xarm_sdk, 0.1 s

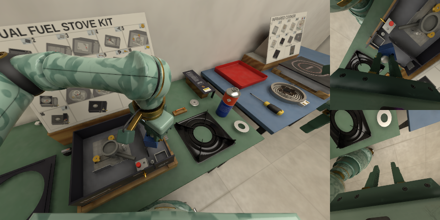R 334 -426 257, 0 -1 -100, 34 -94 1, 32. L 330 36 215, 0 1 -100, 65 76 1, 21. Base. Head 0 50. Camera 153 -1 545, 64 0 -76, 0 -100 0
right.set_servo_cartesian([334.2, -426.2, 256.9, 179.6, -0.1, 20.0])
right.set_gripper_position(247)
left.set_servo_cartesian([329.9, 35.6, 214.7, 179.5, -0.1, 139.8])
left.set_gripper_position(162)
base.move(0.0, 0.0, 0.0)
head.move(0.0, 49.9)

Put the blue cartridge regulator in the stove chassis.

right.set_servo_cartesian([334.4, -425.7, 257.1, 179.6, -0.1, 20.0])
left.set_servo_cartesian([321.3, 23.5, 179.3, 179.9, 0.1, 156.8])
left.set_gripper_position(0)
base.move(0.0, 0.1, 0.0)
